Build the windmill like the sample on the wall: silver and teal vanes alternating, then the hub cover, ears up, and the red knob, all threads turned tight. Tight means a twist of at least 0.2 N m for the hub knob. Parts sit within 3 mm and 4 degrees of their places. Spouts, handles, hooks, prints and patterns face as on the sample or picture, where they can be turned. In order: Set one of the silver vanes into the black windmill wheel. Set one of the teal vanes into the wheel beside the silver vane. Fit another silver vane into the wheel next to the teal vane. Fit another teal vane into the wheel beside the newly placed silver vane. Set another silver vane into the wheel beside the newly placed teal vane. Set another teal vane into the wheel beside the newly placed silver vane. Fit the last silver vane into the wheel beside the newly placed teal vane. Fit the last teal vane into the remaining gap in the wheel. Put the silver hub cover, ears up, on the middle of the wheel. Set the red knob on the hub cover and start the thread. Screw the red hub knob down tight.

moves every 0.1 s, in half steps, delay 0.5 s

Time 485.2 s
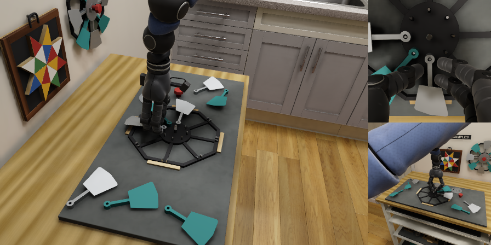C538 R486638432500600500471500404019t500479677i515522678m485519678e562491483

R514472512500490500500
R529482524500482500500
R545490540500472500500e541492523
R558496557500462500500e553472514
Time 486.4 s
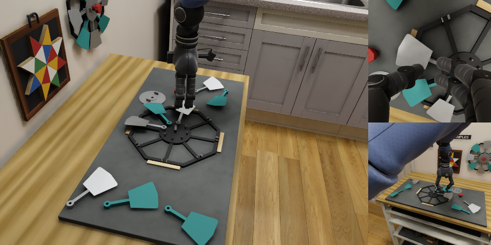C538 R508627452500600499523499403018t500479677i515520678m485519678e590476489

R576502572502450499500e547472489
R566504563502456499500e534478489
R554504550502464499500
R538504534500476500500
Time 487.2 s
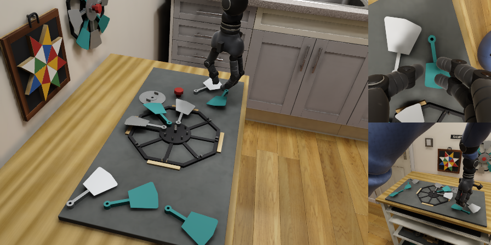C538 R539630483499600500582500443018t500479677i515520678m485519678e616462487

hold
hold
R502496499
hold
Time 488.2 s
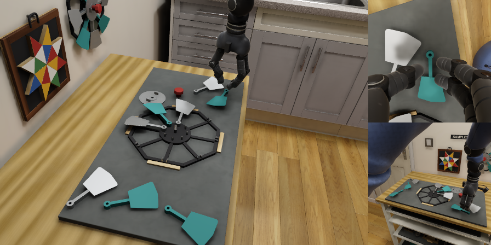C538 R542631486500600500586500449018t500479677i515520678m485519678e617462487

R503524497500500500500
R503522497
R504516499
R502510499
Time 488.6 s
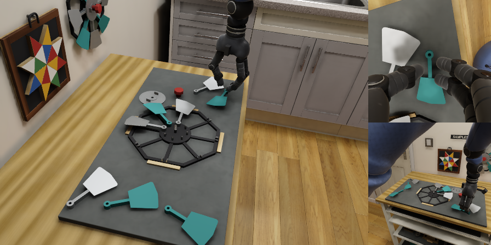C538 R542635485500600500586500449018t500479677i515520678m485519678e615464489

hold
hold
hold
Rt500505500i500495500m500496500
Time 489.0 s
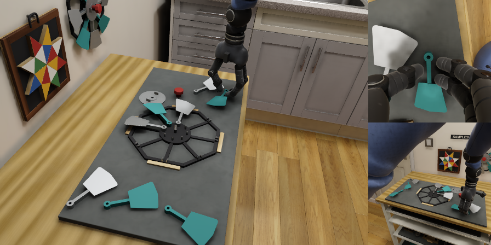C538 R542640484500600500586500449018t500479677i515520678m485519678e613468491

hold
Rt500505500i500495500m500495500
Rt500505500i500495500m500495500
Rt500505500i500495500m500495500
Rt500499500i500494500m500501500
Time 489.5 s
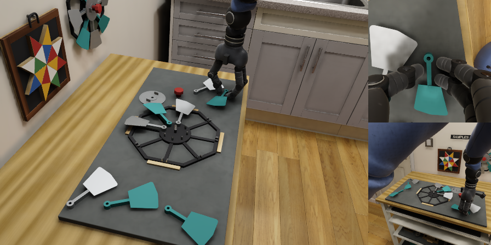C538 R542641484500600500586500449016t500480677i515519678m485519678e612468491

Rt500505497i500496498m500496498
Rt500511495i500493496m500492497
Rt500516493i500491495m500489495
hold
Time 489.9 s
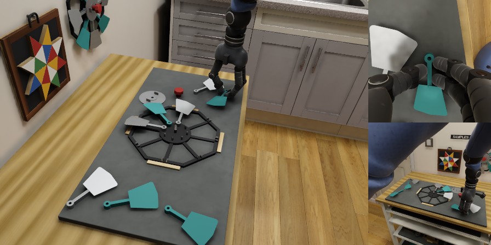C538 R542641485500600500586500449006t500486677i515514679m485514678e612468491

R504494499i500490496m500489496
R502490499
R502480499
R502468499
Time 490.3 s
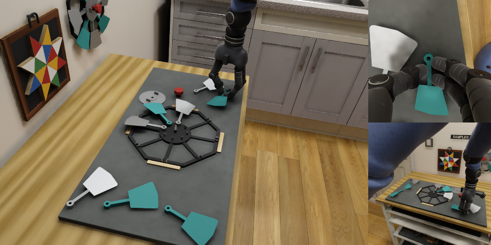C538 R542641485500600500586500449003t500487676i515512678m485513678e612468491

R501460497
R501458497
R498460494500502500500
R492464488500504500500
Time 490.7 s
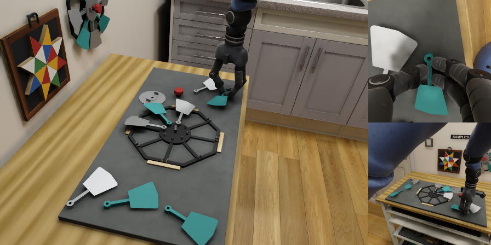C538 R542639485500600500586500449003t500487676i515512678m485513678e613467491

R481474475500506500500
R471486461500508500500
R457496445500512500500e455516504
R446500431500516500500e443522506
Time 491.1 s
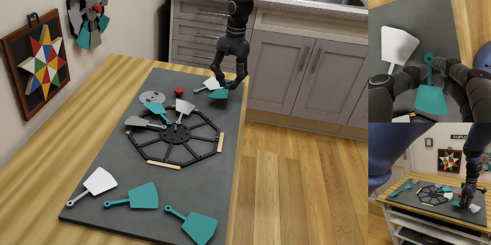C538 R542631484500600500586500448003t500487676i515512678m485513678e617462487

R439500421498518501500e437530508
R433498416498520501500
R433498415500520500500
R433498415501520502500
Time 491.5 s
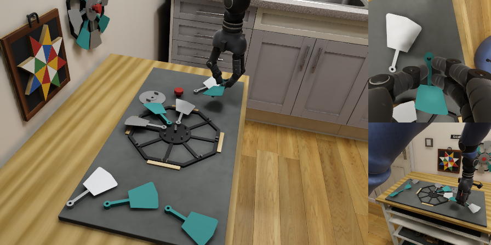C538 R535628476500600500582500443003t500487676i515512678m485513678e613462486

R432500413499522503500e423536495
R434502414498520501500e419534488
R433504415498520501500e417536483
R433508416499520503500e419542482
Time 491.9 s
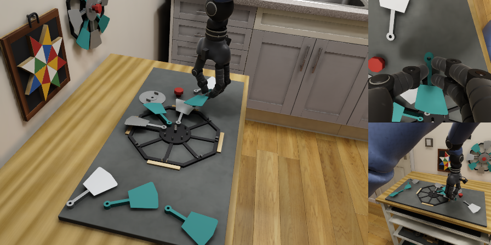C538 R521628459501600500573500432003t500487676i515512678m485513678e599468486

R439510421499518503500e424564499
R443510426499516503500e430562499
R450512436499516503500e435542481
R463512449501512502500
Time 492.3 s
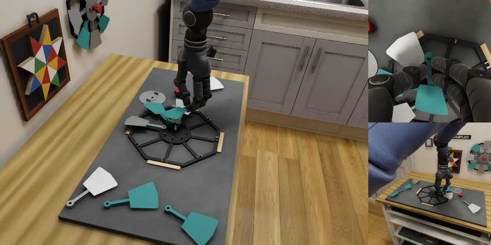C538 R506629441501600500561500421003t500487676i515512678m485513678e581474483

R476510464498508501500
R489508480498504501500
R498506492
R499500496
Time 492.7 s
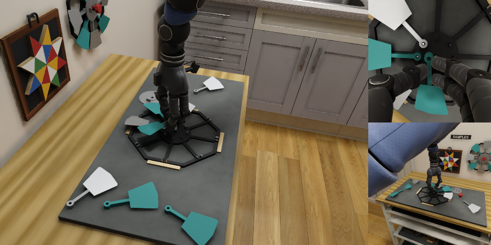C538 R493632426500600500550500414003t500487676i515512678m485513678e565483479

hold
hold
R502498499
hold
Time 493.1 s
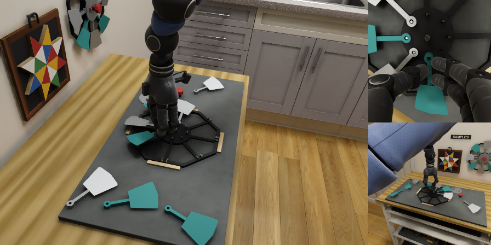C538 R489634421500600500547500412003t500487676i515512678m485513678e560485476

hold
hold
R502496499
R500498500501502502500
R498502501
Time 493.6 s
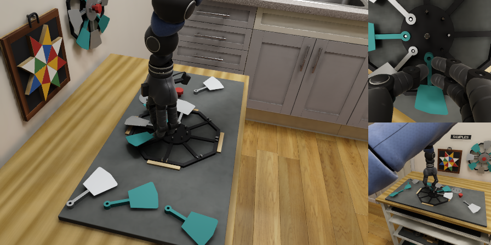C538 R488634421500600500547500412003t500487676i515512678m485513678e559485476

R500504500500500500500
R502506499
R503506497
R504508499
R502506499
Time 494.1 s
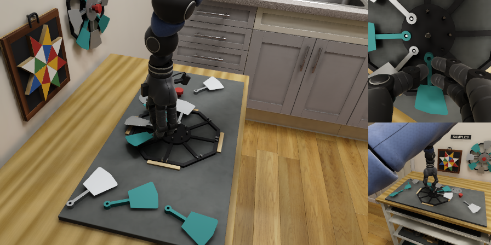C538 R488635421499600500546500411003t500487676i515512678m485513678e559485476

R502506499
hold
R502500499
hold
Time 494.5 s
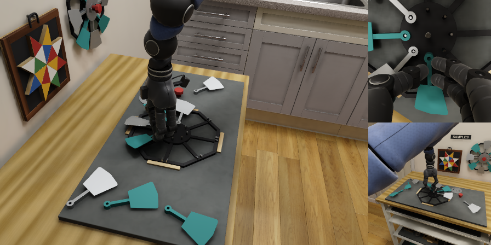C538 R488637421500600500547500412003t500487676i515512678m485513678e558486476

hold
Rt500507497i500495498m500494498
Rt500499500i500499500m500499500
Rt500498500i500501500m500501500
Rt500498500i500503500m500503500
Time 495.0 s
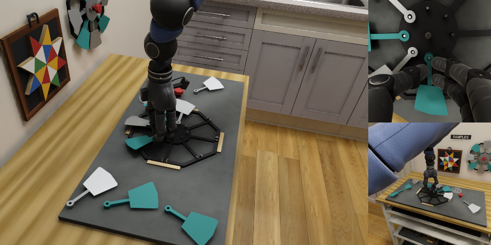C538 R488638421500600500547500412005t500486676i515513678m485514678e558487476

Rt500497500i500504500m500504500
Rt500495500i500506500m500506500
R504498499t500495500i500506500
R504498499i500507501m500502500
hold
Ri500505501
R502494499
R502490499i500504501
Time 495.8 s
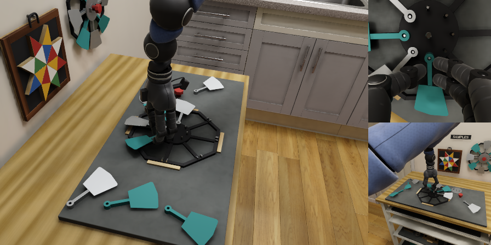C538 R488638421500600500547500412014t500481676i515516677m485519678e557487476

R504480499i500501501
R503466497i500498500
R501458497i500497500
R501458497
R499464496500496500500
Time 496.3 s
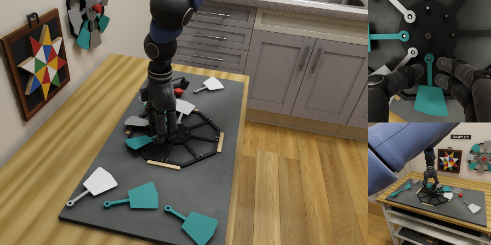C538 R488638421500600500547500412020t500479676i515522678m485520678e558487476

R498476494500492500500
R494486489500484500500
R491492484500472500500
R486496475502460499500
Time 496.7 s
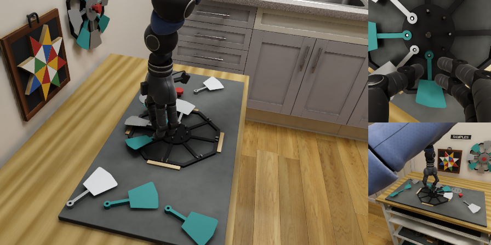C538 R488631421500600500547500412019t500479676i515521678m485520678e561483476

R481498468500446500500
R474496460500434500500
R471496455500422500500
R467496450500414500500e458476429
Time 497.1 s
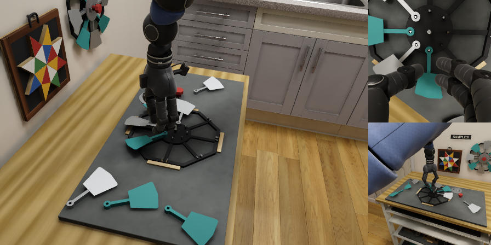C538 R486627419500600500555500416019t500479676i515520678m485520678e561481473

R464496447498410501500e459478425
R463496445498406501500
R464496447498406501500
R464496448500406500500
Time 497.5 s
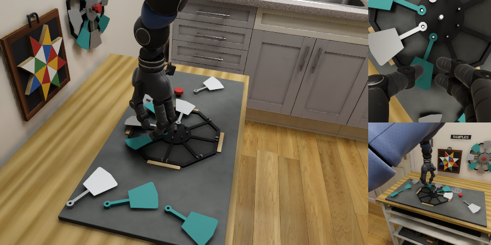C538 R481627412500600500585500447019t500479676i515520678m485520678e553476462

R465496450500410500500
R466498448498412501500e466510454
R469500451498416501500e467520471
R468500454498414501500e465526476
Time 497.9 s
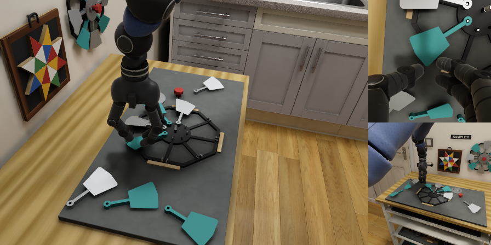C538 R473627401500600500599500513019t500479676i515520678m485520678e545470445

R466500448500410500500e464518455
R463502445500406500500e467510437
R465502442498406501500e466518448
R466502446498408501500e466534473
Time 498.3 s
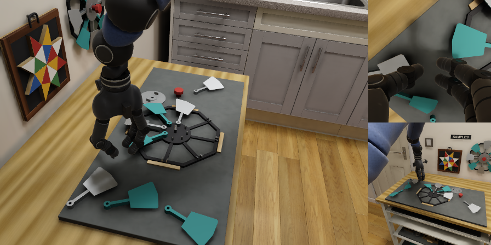C538 R465627390500600500570500571019t500479676i515520678m485520678e539469432

R468502454498416501500e466542486
R472504459500424500500e467542488
R476502464500434500500e469538489
R481502468500448500500e475532489
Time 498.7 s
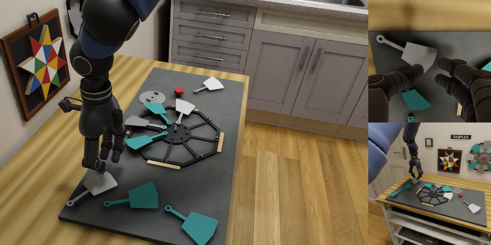C538 R457628379501600500509499600019t500479676i515520678m485520678e532471421

R488502476498462501500e480526492
R493502483498474501500e484524497
R497500490501484502500e486522502
R499500496501492502500e488522508
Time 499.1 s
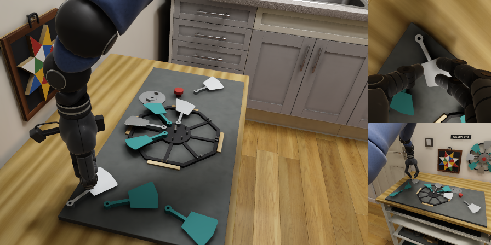C538 R450630369501600500451500587019t500479676i515520678m485520678e526478418

Re489522512
R502498499500500500500e491522511
Re491518505
hold
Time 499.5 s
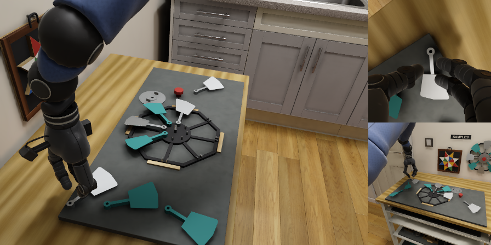C538 R447631365501600500430501571019t500479676i515520678m485520678e524482417

hold
hold
R502498499e493516504
R503502501e490522509
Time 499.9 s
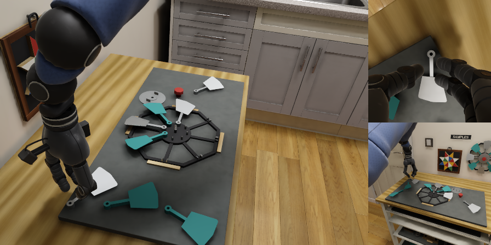C538 R446631365500600500428500569019t500479676i515520678m485520678e523484420

R501512504e487530513
R501518504e485534511
R501522504e485530507
R501522502e485526500
R502520499
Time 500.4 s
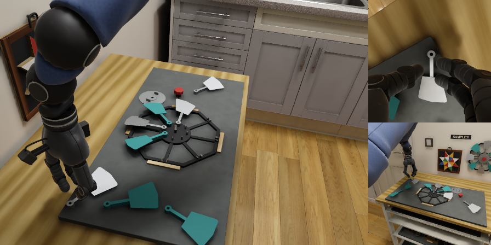C538 R446631365500600500428500569019t500479676i515520678m485520678e523486421

R504520499
R504512499
R502506499
hold
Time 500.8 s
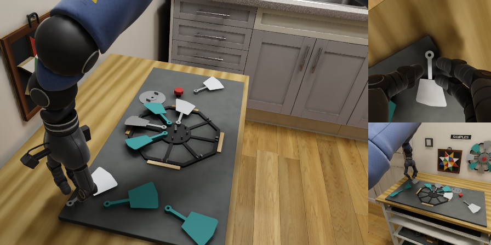C538 R446636366500600500428500570019t500479676i515520678m485520678e521491423

hold
R502500499t500500501
R502498499
hold
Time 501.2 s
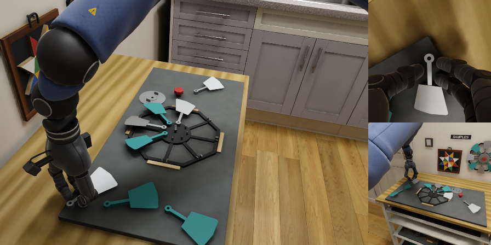C538 R446640366500600500428500569018t500479676i515520678m485520678e520492423

Rt500499501
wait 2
Rt500505500i500495500m500495500
hold
Rt500506500i500495500m500495500
Rt500507499i500495500m500495500
Rt500507499i500495500m500495500
Rt500507499i500495500m500495500
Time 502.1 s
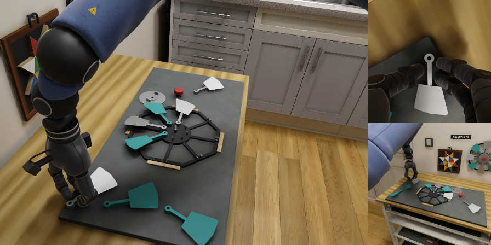C538 R446639366500600500428500569018t500479677i515520678m485519678e520492423

Rt500502499i500498500m500501500
Rt500507497i500496498m500496498
Rt500513494i500492496m500492496
Rt500517492i500489495m500488495
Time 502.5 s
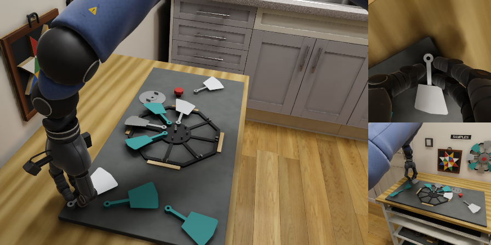C538 R446639366501600500428501569008t500484677i515513678m485513678e520492423

R503496501t500516493i500490496
R503490501
R502480499
R503464497
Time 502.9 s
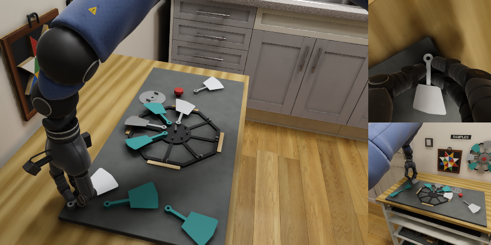C538 R446639366501600500428501569005t500484677i515511678m485512678e520492423

R503456497
R504454499500502500500
R505462503500506500500
R511472507500512500500
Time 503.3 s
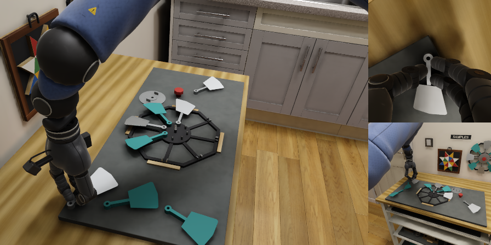C538 R446639366500600500428500569003t500486676i515511678m485512678e520491423

R518482515502524499500e504508526
R527490525502540499500
R539498536500554500500
R550498543500568500500
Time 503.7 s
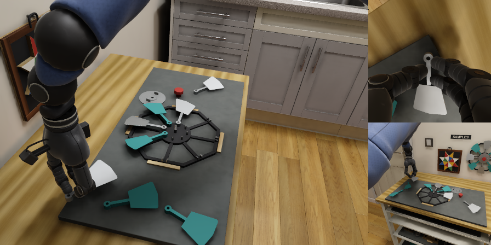C538 R446630366500600500429500570003t500486676i515511678m485512678e523486424

R556496551500578500500
R560494554500586500500e528532588
R563496558500590500500e531538591
R563496558502592499500e535536588
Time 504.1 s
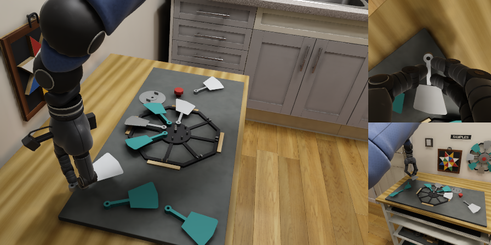C538 R450628370500600500447500585003t500486676i515511678m485512678e526487433

R565498557502592499500
R562498556502590499500
R563502558502590499500
R563504558500592500500e547550580
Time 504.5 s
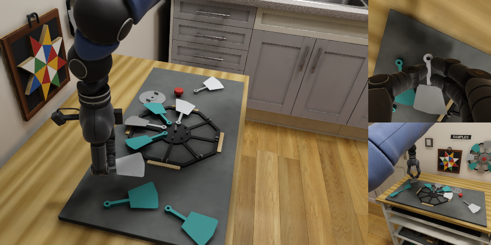C538 R462628381500600499503501600003t500486676i515511678m485512678e534493453

R565506557500592500500e549558581
R563508558501590497500e547560575
R557508553501584497500e546538559
R551510547502574499500e543502536
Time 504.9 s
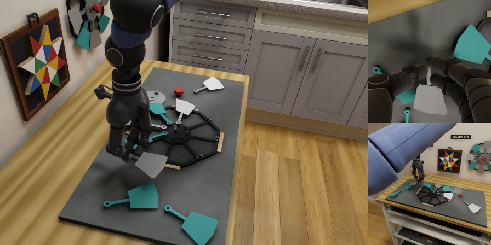C538 R475628394499600500566501575003t500486676i515511678m485512678e544500471

R543508536502560499500e535490522
R534508527502548499500e528496521
R523510520502532499500e516498512
R514508512502518499500e507490502
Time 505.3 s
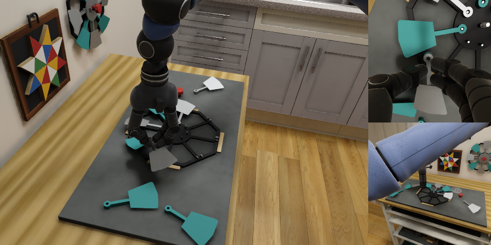C538 R488630406500600499598501518003t500486676i515511678m485512678e555511488

R508502504e501490497
R504500501500502500500e499498498
R502498499e500504500
Re501506502
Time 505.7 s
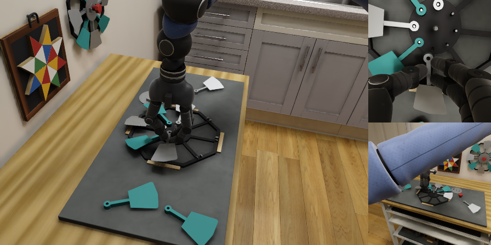C538 R497633414499600500597500476003t500486676i515511678m485512678e562509492

hold
hold
R501496497
R501496496
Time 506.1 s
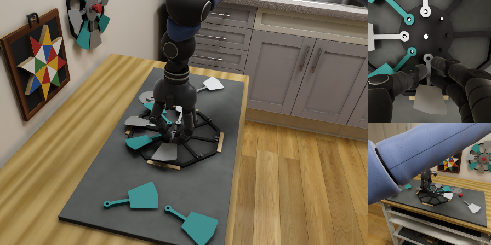C538 R498634415500600500596500470003t500486676i515511678m485512678e562507491

R499498496500498500500
R499500496
R501502496
R503506497
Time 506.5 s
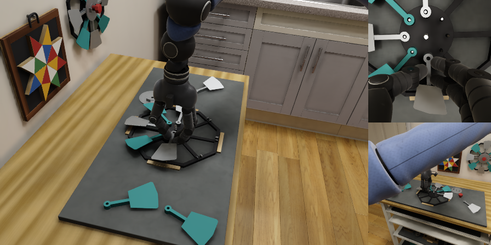C538 R498634415500600500596500471003t500486676i515511678m485512678e563507491

R504508499
R502508499
R502506499t500512495i500491496m500490496
R502506499t500510496i500492496m500491496
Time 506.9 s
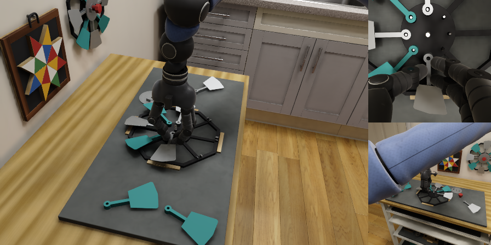C538 R497635414500600500596500471003t500486676i515511678m485512678e561507490

Ri500493497m500492497
R501500497
hold
Ri500492497
